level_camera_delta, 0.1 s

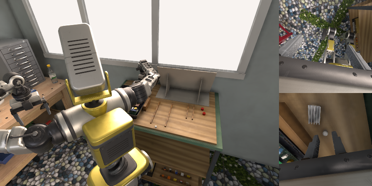R 7 714 1194, 0 100 0, 58 0 81, 32. L -540 490 556, 0 100 0, 80 0 61, 110. Base. Camera 768, -3 56 83, 100 5 0

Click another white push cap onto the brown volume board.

R500516501500500500500 L500500500500500500500 B500500500
